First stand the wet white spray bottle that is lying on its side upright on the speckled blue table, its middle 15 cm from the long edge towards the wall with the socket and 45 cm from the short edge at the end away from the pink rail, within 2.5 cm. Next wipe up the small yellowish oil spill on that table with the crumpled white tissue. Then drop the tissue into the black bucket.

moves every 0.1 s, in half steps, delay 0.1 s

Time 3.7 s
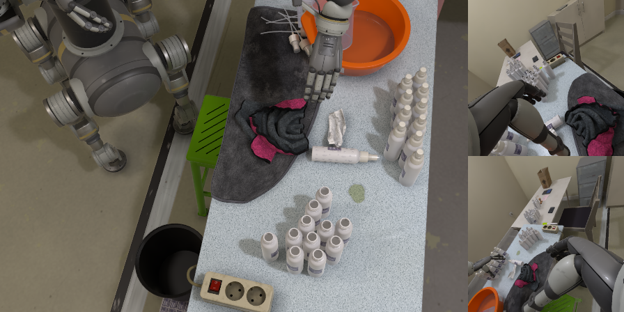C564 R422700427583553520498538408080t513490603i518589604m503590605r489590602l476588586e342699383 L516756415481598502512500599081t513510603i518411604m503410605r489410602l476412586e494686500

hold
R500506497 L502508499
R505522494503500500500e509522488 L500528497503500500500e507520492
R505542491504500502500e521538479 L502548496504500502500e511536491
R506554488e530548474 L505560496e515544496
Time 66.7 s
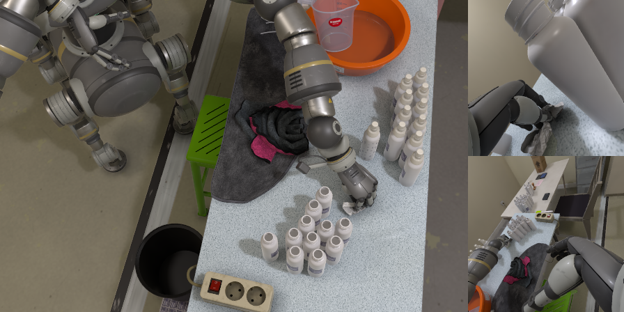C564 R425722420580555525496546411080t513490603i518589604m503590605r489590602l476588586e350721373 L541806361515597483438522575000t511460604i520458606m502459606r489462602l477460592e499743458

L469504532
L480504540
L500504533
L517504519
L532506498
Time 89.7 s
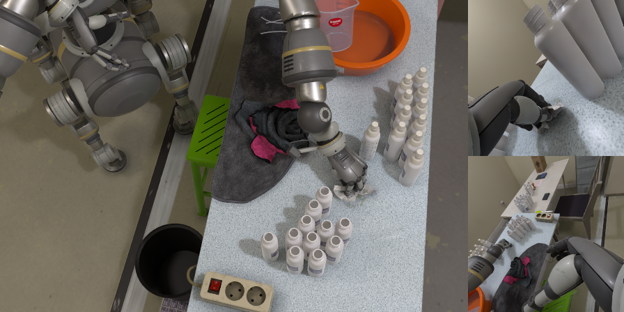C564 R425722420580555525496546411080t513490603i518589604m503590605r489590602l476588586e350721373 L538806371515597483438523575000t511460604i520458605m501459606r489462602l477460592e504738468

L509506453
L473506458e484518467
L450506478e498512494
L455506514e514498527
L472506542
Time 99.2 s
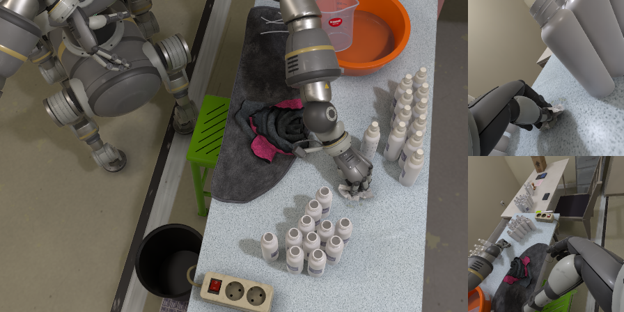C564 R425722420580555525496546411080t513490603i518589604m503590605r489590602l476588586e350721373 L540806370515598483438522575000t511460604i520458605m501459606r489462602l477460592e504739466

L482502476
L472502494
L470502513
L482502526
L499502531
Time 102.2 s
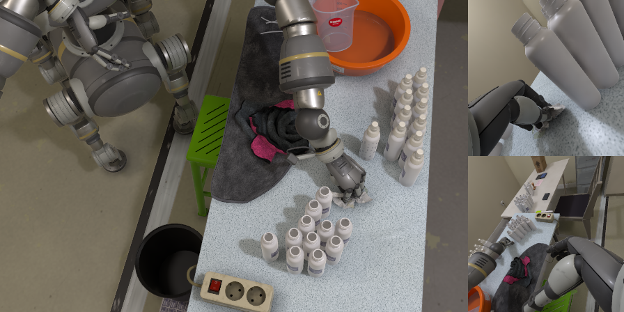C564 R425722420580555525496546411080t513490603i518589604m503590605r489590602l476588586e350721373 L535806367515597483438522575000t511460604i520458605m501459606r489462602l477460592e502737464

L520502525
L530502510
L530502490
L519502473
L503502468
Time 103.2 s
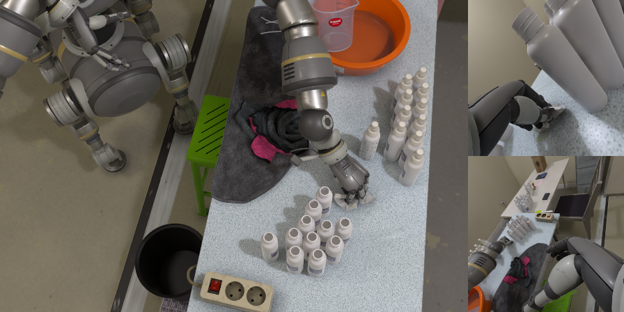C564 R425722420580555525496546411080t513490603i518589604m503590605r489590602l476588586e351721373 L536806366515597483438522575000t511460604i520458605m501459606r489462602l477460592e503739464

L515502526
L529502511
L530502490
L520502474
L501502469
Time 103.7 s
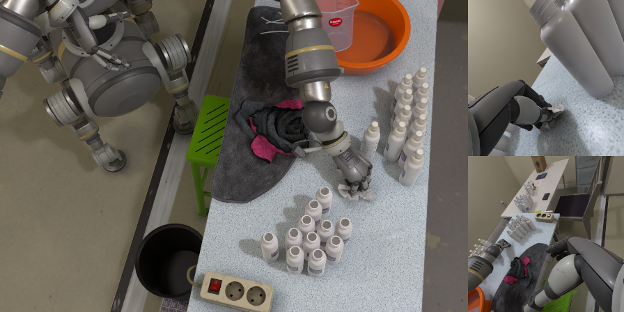C564 R425722420580555525496546411080t513490603i518589604m503590605r489590602l476588586e351721373 L540806370515598483438522575000t511460604i520458605m501459606r489462602l477460592e504739467

L485502474
L474502490
L470502508
L478502524
L492502532
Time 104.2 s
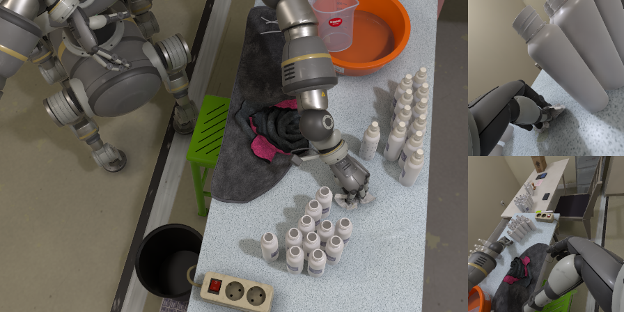C564 R425722420580555525496546411080t513490603i518589604m503590605r489590602l476588586e351721373 L537806366515598483438522575000t511460604i520458605m501459606r489462602l477460592e502739464

L512502526
L529502511
L531502491
L523502475
L504502469
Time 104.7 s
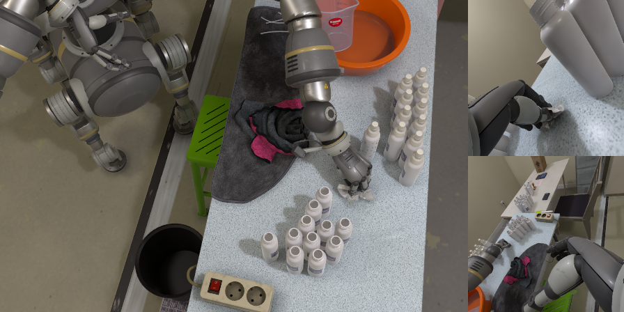C564 R425722420580555525496546411080t513490603i518589604m503590605r489590602l476588586e351721373 L540806370515598483438522575000t511460604i520458605m501459606r489462602l477460592e504739467

L486502473
L473502488
L468502507
L478502524
L493502533
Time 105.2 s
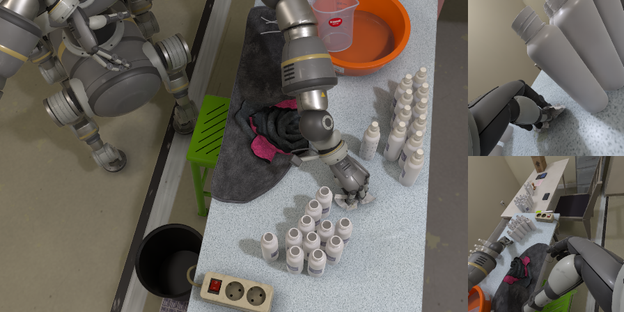C564 R425722420580555525496546411080t513490603i518589604m503590605r489590602l476588586e351721373 L537806366515597483438522576000t511460604i520458605m501459606r489462602l477460592e502739463

L514502527
L528502514
L530502490
L523502475
L506502468
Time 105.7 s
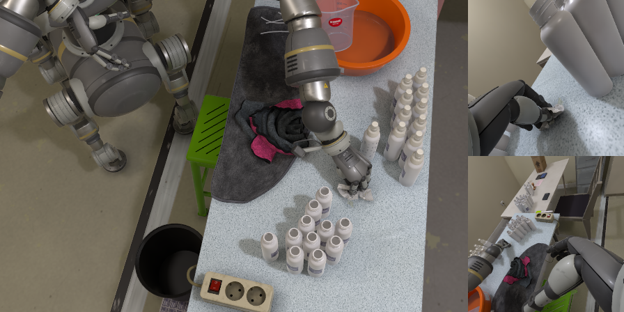C564 R425722420580555525496546411080t513490603i518589604m503590605r489590602l476588586e350721373 L540806370515598483438522575000t511460604i520458605m501459606r489462602l477460592e504738467

L489502473
L473502488
L466502506
L478502524
L493502533
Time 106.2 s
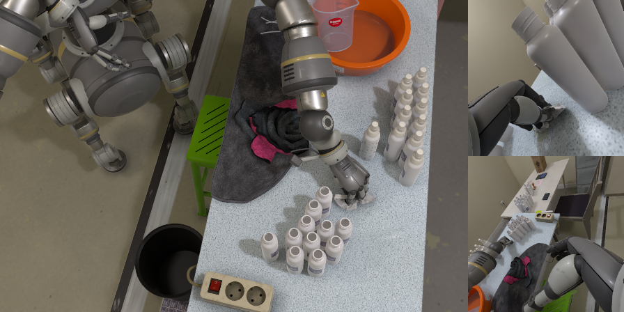C564 R425722420580555525496546411080t513490603i518589604m503590605r489590602l476588586e351721373 L536806366515597483438522576000t511460604i520458605m501459606r489462602l477460592e502738463

L514502527
L528502514
L530502492
L525502476
L507502470
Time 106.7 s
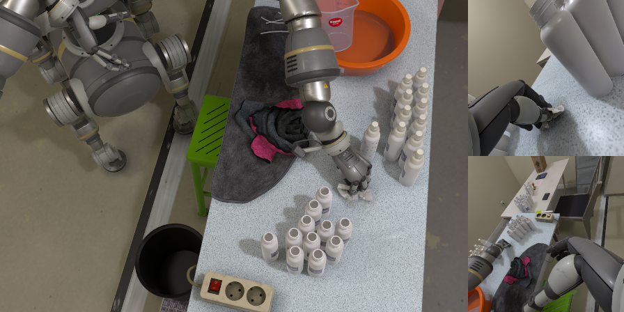C564 R425722420580555525496546411080t513490603i518589604m503590605r489590602l476588586e351721373 L540806370515598483438522575000t511460604i520458605m501459606r489462602l477460592e504738467

L491502472
L488502481
hold
hold
hold
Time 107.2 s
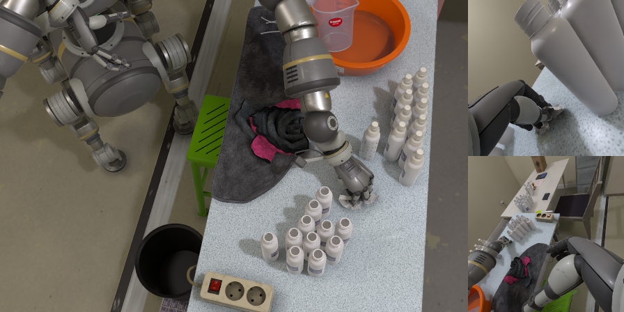C564 R425722420580555525496546411080t513490603i518589604m503590605r489590602l476588586e351721373 L540806365515598483438522575000t511460604i520458605m501459606r489462602l477460592e501739461

L485502504
L471502512
L477502525
L493502533
L514502527
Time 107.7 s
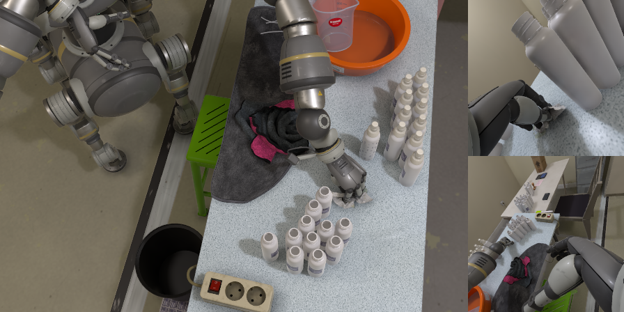C564 R425722420580555525496546411080t513490603i518589604m503590605r489590602l476588586e351721373 L535806367515597483438522576000t511460604i520458605m501459606r489462602l477460592e503737464

L527502515
L531502494
L525502476
L506502468
L488502471
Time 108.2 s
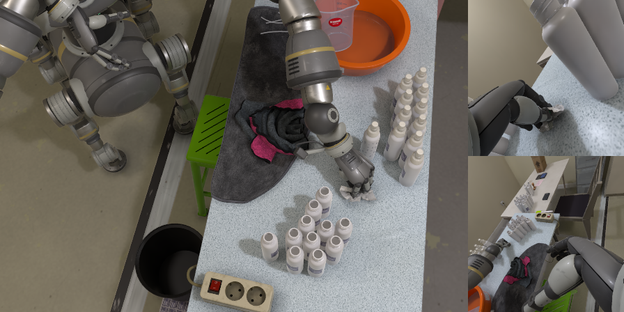C564 R425722420580555525496546411080t513490603i518589604m503590605r489590602l476588586e351721373 L541806369515598483438522575000t511460604i520458605m501459606r489462602l477460592e503738465

L475502487
L470502503
L476502521
L490502530
L511502527
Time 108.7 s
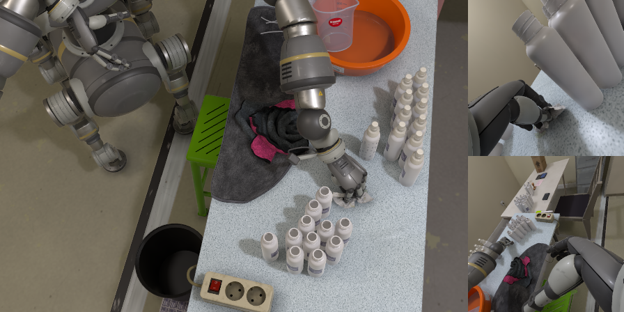C564 R425722420580555525496546411080t513490603i518589604m503590605r489590602l476588586e351721373 L536806367515597483438522576000t511460604i520458605m501459606r489462602l477460592e502737464

L525502516
L530502497
L526502478
L508502468
L490502470
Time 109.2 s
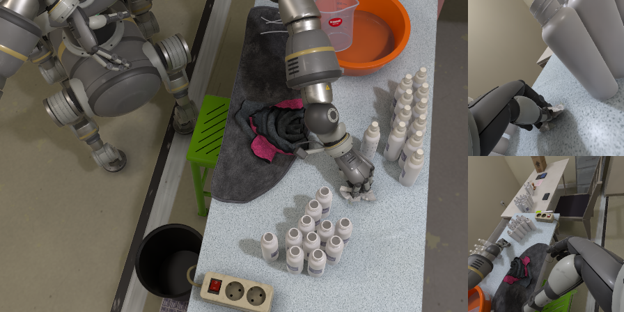C564 R425722420580555525496546411080t513490603i518589604m503590605r489590602l476588586e351721373 L541806369515598483438522575000t511460604i520458605m501459606r489462602l477460592e503737464

L475502487
L468502504
L476502521
L490502530
L509502528
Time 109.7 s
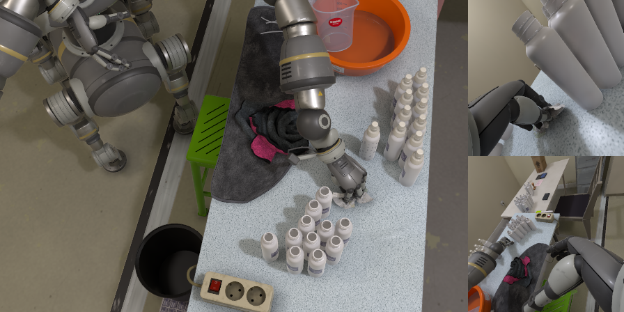C564 R425722420580555525496546411080t513490603i518589604m503590605r489590602l476588586e351721373 L536806367515597483438522576000t511460604i520458605m501459606r489462602l477460592e502737464

L525502516e508508517
L530502497
L526502478
L508502468
L491502469
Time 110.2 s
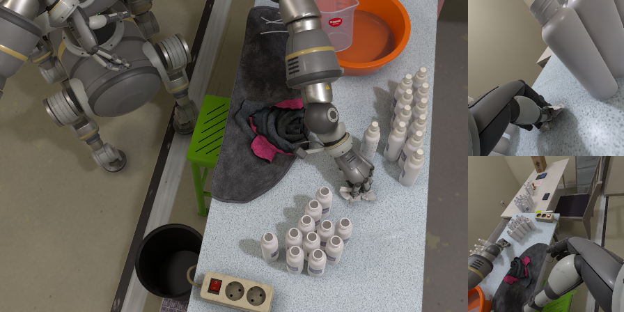C564 R425722420580555525496546411080t513490603i518589604m503590605r489590602l476588586e351721373 L540806370515598483438522575000t511460604i520458605m501459606r489462602l477460592e503738465

L476502485e499512496
L468502502e508508517
L476502521
L488502530
L509502528
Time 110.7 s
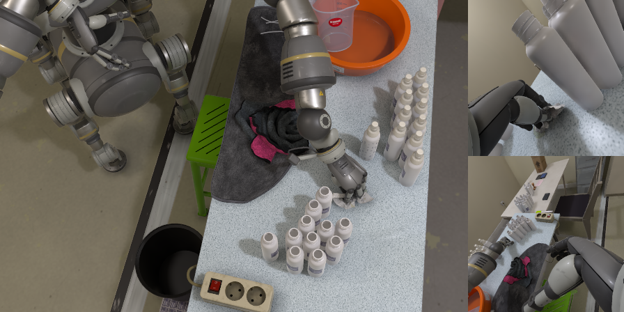C564 R425722420580555525496546411080t513490603i518589604m503590605r489590602l476588586e350721373 L536806367515597483438522575000t511460604i520458605m501459606r489462602l477460592e503739465

L526502518
L530502497
L527500482
L515494483
L507484492
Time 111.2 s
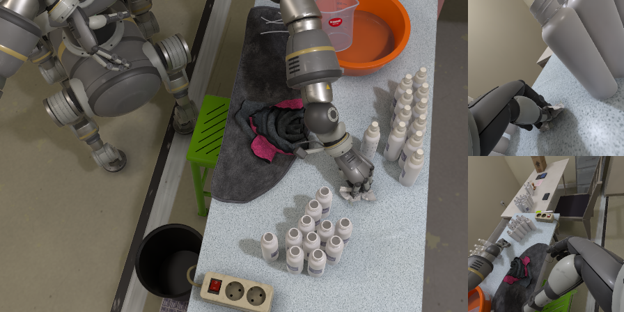C564 R425722420580555525496546411080t513490603i518589604m503590605r489590602l476588586e351721373 L541806369515598483438522575000t511460604i520458605m501459606r489462602l477460592e504739466

L508474491
L512472486
L520476477
L526478472
L523482475
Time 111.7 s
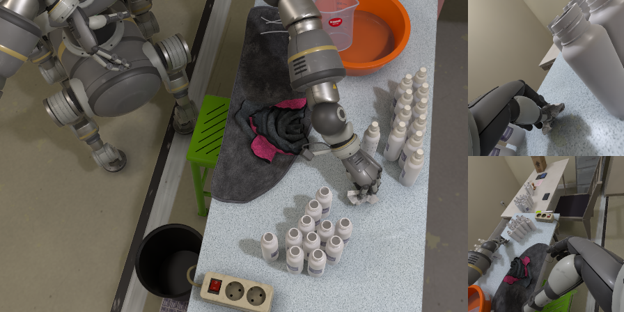C564 R425722420580555525496546411080t513490603i518589604m503590605r489590602l476588586e350721373 L544800366515598483438522575000t511460604i520458605m501459606r489462602l477460592e502738462

L518488484
L511494491
hold
hold
L500500500
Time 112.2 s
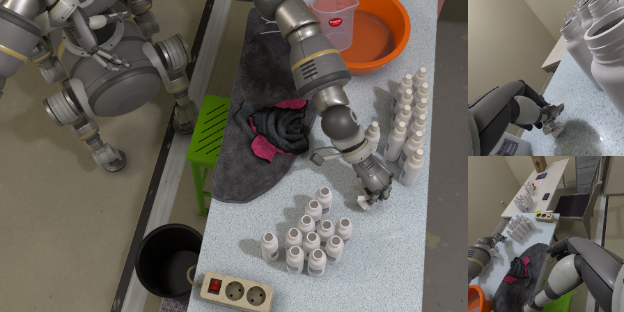C564 R425722420580555525496546411080t513490603i518589604m503590605r489590602l476588586e351721373 L548797362514598483438522575000t511460604i520458605m501459606r489462602l477460592e499740457

hold
hold
L492508509500498500500
L485514517500496500500
L479518521500494500500
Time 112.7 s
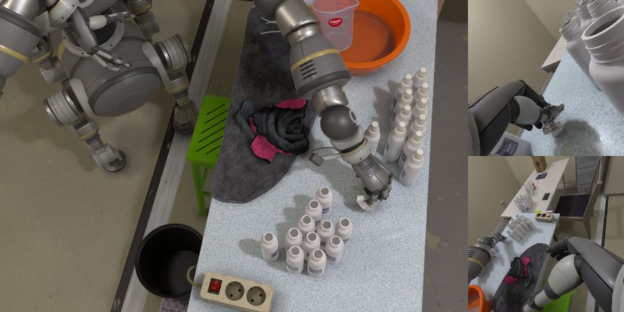C564 R425722420580555525496546411080t513490603i518589604m503590605r489590602l476588586e351721373 L548798362515598483438522575000t511460604i520458605m501459606r489462602l477460592e500739458

L475520524500492500500
L477522525500492500500
L480520523
L483518523
L484516522
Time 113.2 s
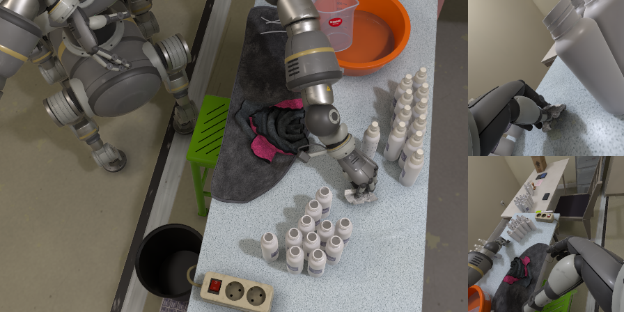C564 R425722420580555525496546411080t513490603i518589604m503590605r489590602l476588586e350721373 L542803368516597484434523571000t511460604i520458605m501459606r489462602l477460592e502737464

L487512520
L492510516
L507506510
L522504499
L528502484
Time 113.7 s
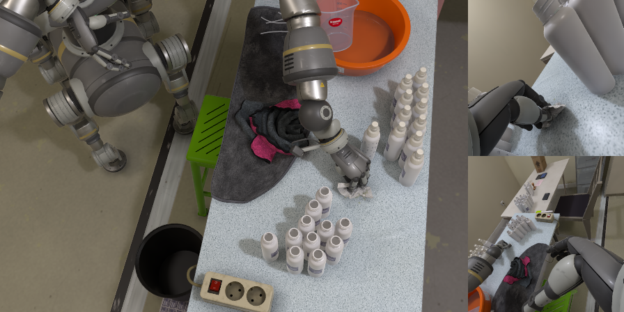C564 R425722420580555525496546411080t513490603i518589604m503590605r489590602l476588586e350721373 L539806373516597484434523572000t511460604i520458605m501459606r489462602l477460592e504737468

L522502470
L505502471
L487502480
L473502498
L470502513
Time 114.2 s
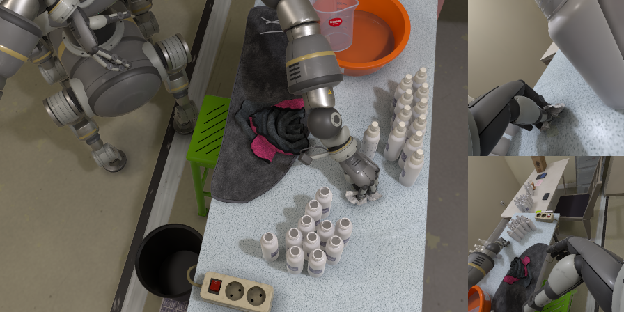C564 R425722420580555525496546411080t513490603i518589604m503590605r489590602l476588586e351721373 L543806368516597484434522571000t511460604i520458605m501459606r489462602l477460592e502738462

L481502527500498500500
L493502530
L513502520
L526502505
L528502484
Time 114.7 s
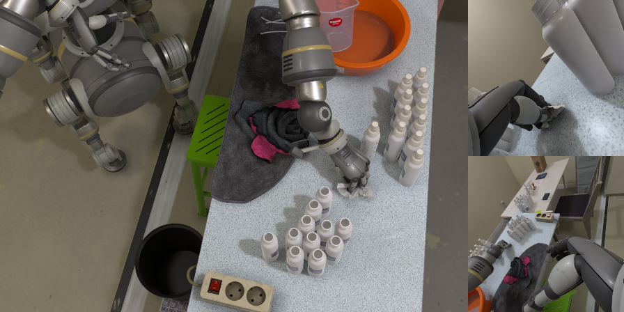C564 R425722420580555525496546411080t513490603i518589604m503590605r489590602l476588586e350721373 L540806373516597484433522571000t511460604i520458605m502459606r489462602l477460592e504737468

L521502471
L505502471
L490502480
L476502495
L470502513
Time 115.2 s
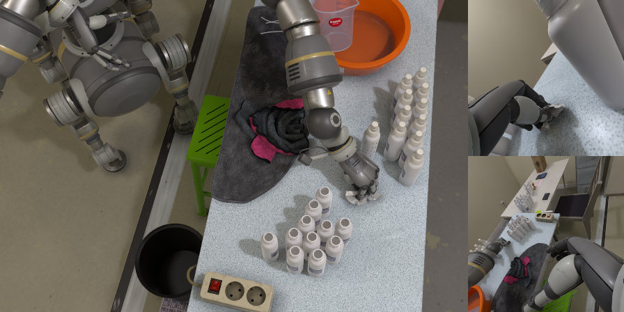C564 R425722420580555525496546411080t513490603i518589604m503590605r489590602l476588586e351721373 L543806368516597484433522571000t511460604i520458605m501459606r489462602l477460592e501738462

L478502527
L492502532
L511502521
L526502505
L529502485
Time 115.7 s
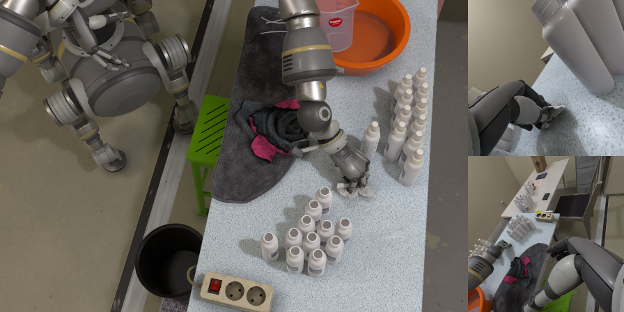C564 R425722420580555525496546411080t513490603i518589604m503590605r489590602l476588586e350721373 L539806373516597484433522571000t511460604i520458605m501459606r489462602l477460592e504736468

L524502472
L505502471
L489502479
L476502495
L470502513
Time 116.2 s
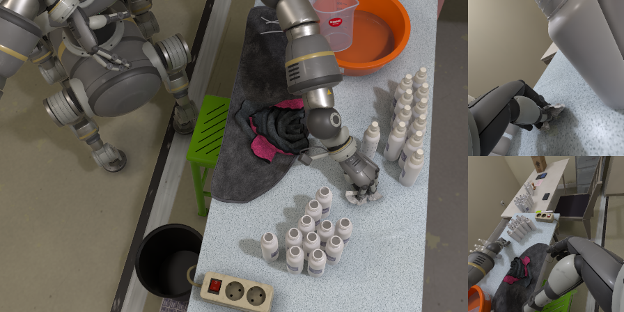C564 R425722420580555525496546411080t513490603i518589604m503590605r489590602l476588586e351721373 L543806368516598484433522571000t511460604i520458605m501459606r489462602l477460592e501738462

L478502527
L490502530
L510502520
L525502506
L527502486
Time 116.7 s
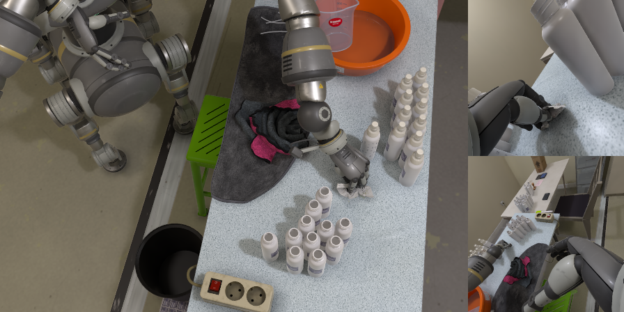C564 R425722420580555525496546411080t513490603i518589604m503590605r489590602l476588586e350721373 L539806373516597484433522571000t511460604i520458605m501459606r489462602l477460592e504736467

L524502472
L508502471e489516473
L491502479e495516486
L478502494e503510508
L469502509
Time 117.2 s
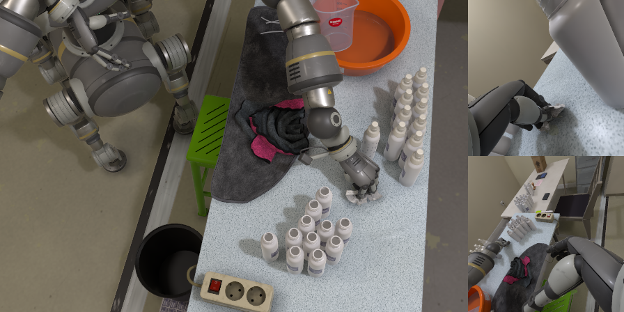C564 R425722420580555525496546411080t513490603i518589604m503590605r489590602l476588586e351721373 L543806368516598484433522571000t511460604i520458605m501459606r489462602l477460592e502739462

L479502511
hold
hold
L499502498
L498502501
